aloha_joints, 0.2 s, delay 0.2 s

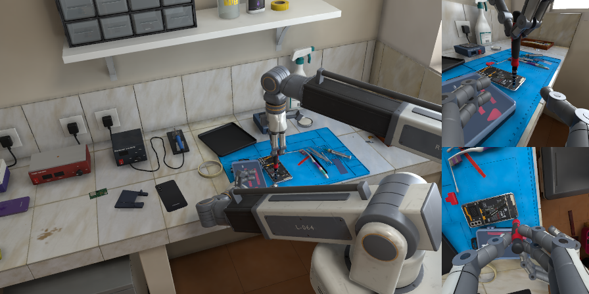R joints -34 93 214 0 -93 -139, 575 183 142, 0 -1 -100, -99 12 0, 6, tips 0 -13 145, 12 11 146, -12 10 146. L joints 38 62 85 76 -89 -28, 530 244 66, 52 -83 -22, -85 -53 0, 69, tips 0 44 145, 12 -42 147, -12 -43 147. Torso joints 663. Camera -360 583 896, 79 -19 -59, -28 -96 -7
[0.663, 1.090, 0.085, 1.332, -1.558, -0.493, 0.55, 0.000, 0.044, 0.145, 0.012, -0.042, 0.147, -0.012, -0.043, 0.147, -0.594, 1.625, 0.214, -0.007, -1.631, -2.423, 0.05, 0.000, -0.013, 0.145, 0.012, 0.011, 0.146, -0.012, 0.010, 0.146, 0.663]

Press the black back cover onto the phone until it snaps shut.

[0.663, 1.090, 0.085, 1.332, -1.558, -0.492, 0.55, 0.000, 0.044, 0.145, 0.012, -0.043, 0.147, -0.012, -0.043, 0.147, -0.591, 1.622, 0.213, -0.005, -1.629, -1.457, 0.00, 0.000, -0.005, 0.142, 0.012, 0.004, 0.144, -0.012, 0.005, 0.145, 0.663]
